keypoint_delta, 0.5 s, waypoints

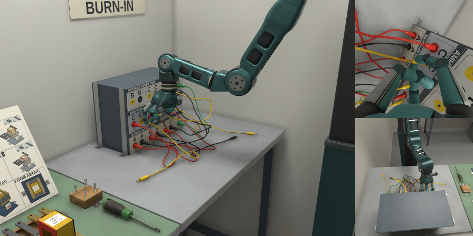R -107 467 1264, -52 82 23, -63 -55 55, 19, tips 0 30 106, 10 6 150, -11 6 150. Base. Camera 1441, 0 34 94, 100 1 0

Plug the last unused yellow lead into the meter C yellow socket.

R498500501502502497497498502t500500500i479488484m521488484 B500500500
